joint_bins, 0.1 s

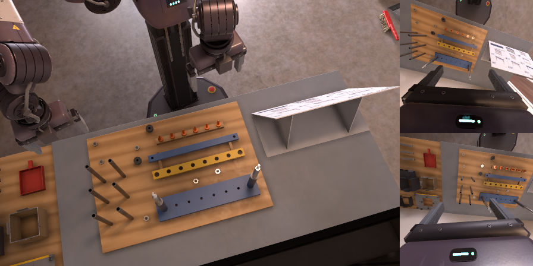R joints 0 137 -3 102 -75 45 107, 398 -472 474, 0 0 -100, 0 100 0, 110. L joints 160 -8 -133 90 -27 68 -159, 441 -70 519, 0 1 -100, 0 100 1, 110. Torso joints 862. Base. Camera 830 -283 1216, -36 15 -92, 45 89 -3

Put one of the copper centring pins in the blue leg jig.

125 128 128 125 129 128 127 255 126 126 127 125 128 129 128 255 128 128 128 128
